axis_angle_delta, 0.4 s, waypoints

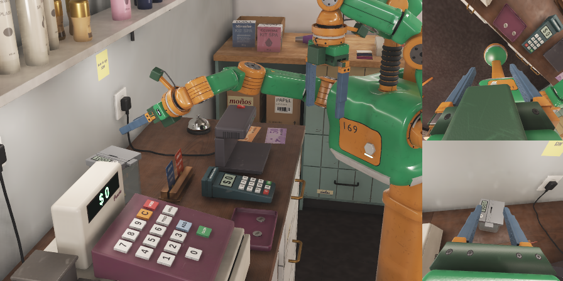R 563 -351 225, 46 -72 -51, -84 -54 1, 50. L 277 28 331, 0 0 -100, 0 -100 0, 80. Camera 1032 835 728, -47 -79 -40, -86 52 -2

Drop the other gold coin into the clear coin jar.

right position: -0.5 0.9 1.1; rotation: 0.78 0.63 0.01 2.4
left position: 0.0 0.0 0.0; rotation: -0.66 -0.75 -0.01 0.1
